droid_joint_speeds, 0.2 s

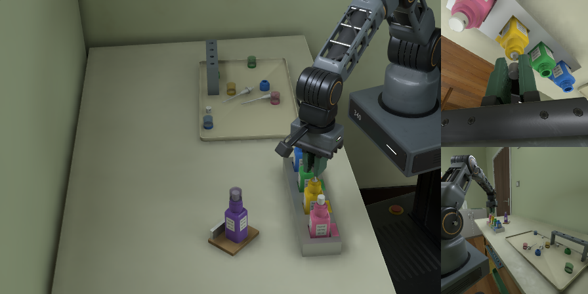R joints -35 33 80 0 68 1, 492 297 152, 0 0 -100, 55 -83 0, 14. Torso joints 408. Base. Camera 1086 1373 1082, -27 -76 -58, -93 36 -3

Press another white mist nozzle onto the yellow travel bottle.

[-0.01, 0.02, -0.01, -0.01, 0.01, -0.01, 1.00, 0.000, 0.000, 0.000, 0.00]
